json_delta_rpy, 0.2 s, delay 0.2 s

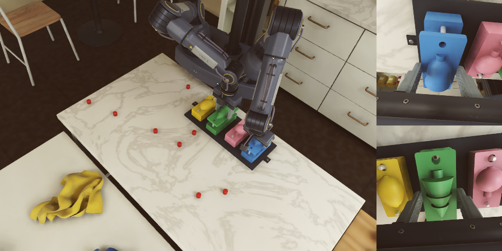R 318 161 949, 0 0 -100, 19 98 0, 57. L 356 349 948, -40 7 -91, -18 -98 1, 57. Base. Camera 1134 477 1956, -52 -31 -79, -57 82 5

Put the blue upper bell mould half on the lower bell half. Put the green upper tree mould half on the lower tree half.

{"right": {"position": {"x": 0.2, "y": -0.5, "z": -0.1}, "grip": 0.43}, "left": {"position": {"x": -0.4, "y": -0.2, "z": -0.1}, "grip": 0.43}}
